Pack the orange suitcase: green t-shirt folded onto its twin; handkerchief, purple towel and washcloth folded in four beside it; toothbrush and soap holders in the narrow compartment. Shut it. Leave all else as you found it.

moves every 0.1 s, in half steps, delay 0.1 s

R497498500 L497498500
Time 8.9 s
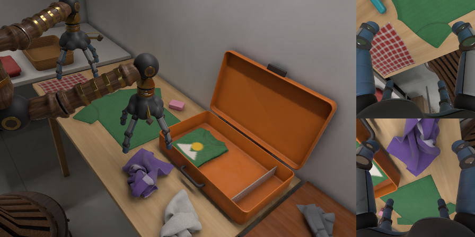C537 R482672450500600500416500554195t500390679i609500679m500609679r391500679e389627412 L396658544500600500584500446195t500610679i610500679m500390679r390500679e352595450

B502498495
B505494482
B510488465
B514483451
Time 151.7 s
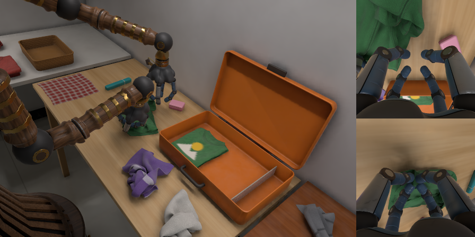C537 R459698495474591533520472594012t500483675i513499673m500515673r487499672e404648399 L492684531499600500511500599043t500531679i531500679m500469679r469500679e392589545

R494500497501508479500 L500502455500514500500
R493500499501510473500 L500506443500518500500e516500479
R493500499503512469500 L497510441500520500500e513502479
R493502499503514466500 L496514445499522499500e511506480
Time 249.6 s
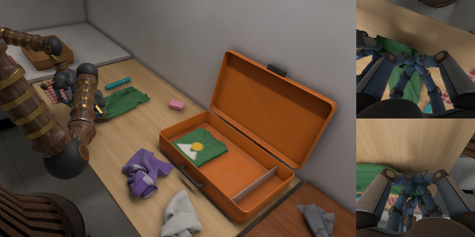C537 R415696499485595528401484500007t500486674i511497673m500512673r486499674e439633376 L395696520527595483405523478006t500514675i514499675m498488673r493502671e274614545

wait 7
R504490504 L503490503
R510480510500498500500 L507480507
R516472516e497502520 L511472514500498500500
R520466520500498500500e496502524 L517466520
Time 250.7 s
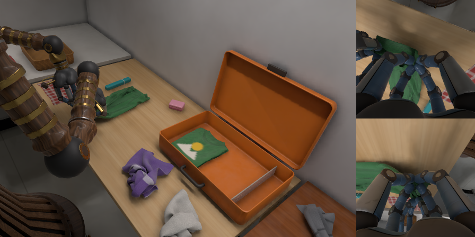C537 R416694500484595527401484500007t500486674i511497673m500512673r486499674e439633378 L396694521527595483405523478006t500514675i514499675m498488673r493502671e274614545

R523462525 L523462525501498499500
R527458532500498500500 L525458531503496500500
R533460538 L531460537501496501500
R538464541501498499500 L535462538500498500500
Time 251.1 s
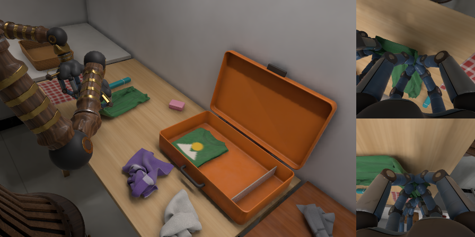C537 R422686506484595526401484498007t500486674i511497673m500512673r486499674e440632385 L401686527528595485406524475006t500514675i514499675m498488673r493502671e278613548

R541468544503496500500 L538468544500498500500
R541470547501498501500 L540472548500498500500
R542474551499498501500 L541476549499498501500
R545478554499498501500 L542478551499498501500
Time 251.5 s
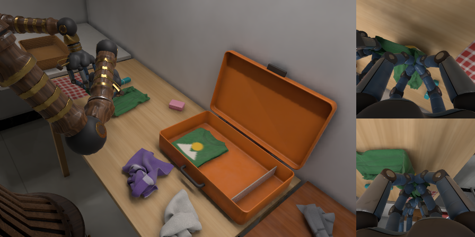C537 R431679517483595526401483496007t500486674i511497673m500512673r486499674e448628396 L409679537527595484406523474006t500514675i514499675m498488673r493502671e286612553

R547482552500498503500 L544482552497500503500
R545486551499498504500 L545486554497500503500
R548492551499500504500 L545492551499500501500
R547498549500500503500 L544500549499500501500
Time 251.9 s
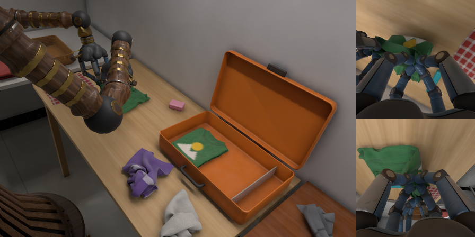C537 R441675529480595523402481495007t500486674i511497673m500512673r486499674e457619409 L419675549525595482406519473006t500514675i514499675m498488673r493502671e298610559

R548508548497500503500 L545510548497500503500
R548518548497500503500 L547518549496500504500
R545526548497500503500 L545526548497500503500
R544532544497500503500 L542530545497500503500e561484515
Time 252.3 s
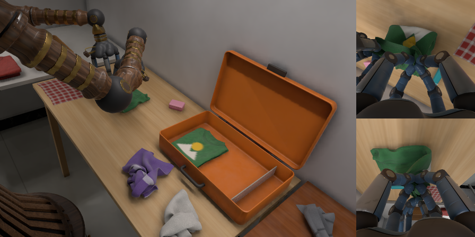C537 R451677541477595520403477495007t500486674i511498673m500512673r486499674e461610423 L430677561521595478405515473006t500514675i514499675m498488673r493502671e311606564

R541536538499500501500 L538534541499500501500e561484513
R538538535499500501500 L535536538499500501500
R533542530 L530540532499500501500
R530544524500500500500 L525544528500500500500
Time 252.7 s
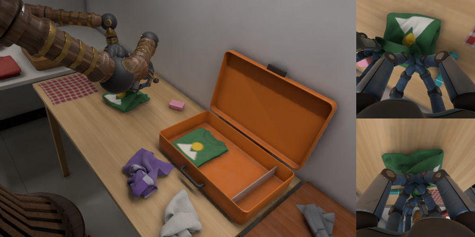C537 R460685551473595516404474495007t500486674i511498673m500512673r486499674e460603437 L439685571519595475404512473006t500514675i514499675m498488673r493502671e324603567

R524542518 L520542523500500500500
R518538516500502500500 L517536517
R516530510 L511530511
R510522504500500497500 L507522507
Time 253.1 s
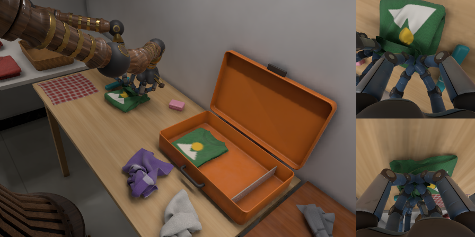C537 R466695557472595515404472495007t500486674i511498673m500512673r486499674e455597450 L444695577518595473404510473006t500514675i514499675m498489673r493502671e334603565

R504510499 L503510503
R500500497
hold
hold
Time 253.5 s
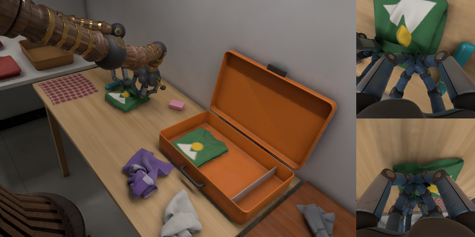C537 R467698558472595515404473495007t500486674i511498673m500512673r486499674e452595455 L445698578518595474404511473006t500514675i514499675m498488673r493502671e336604564

R497502492 L496502496
R496506490 L494506494
R494508489 L493510493
R494510489 L493512493
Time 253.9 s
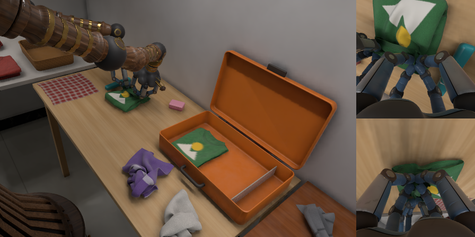C537 R467699558473595515404473495007t500486674i511498673m500512673r486499674e452595454 L445699577518595474404511473006t500514675i514499675m498488673r493502671e336604564

R496510487 L493510493
R494506489 L493508496e507498501
R497502492 L496504496
hold
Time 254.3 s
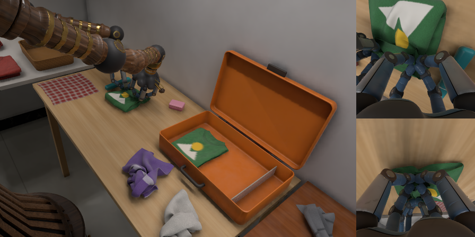C537 R466701556473595515404473495007t500486674i511498673m500512673r486499674e452597453 L444702577518595474404511473006t500514675i514499675m498488673r493502671e335605563

hold
hold
hold
hold
R497498494
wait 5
Ri481502488m500480487r520501487 Lt500486491i476501484m502519487r514498490
Rt500505497i492502495m500490494r510501494 Lt500495496i487501492m502509495r504498497
Rt500492502i508502503m500507502r494501502 Lt500508501i505501500m502492502r487498504
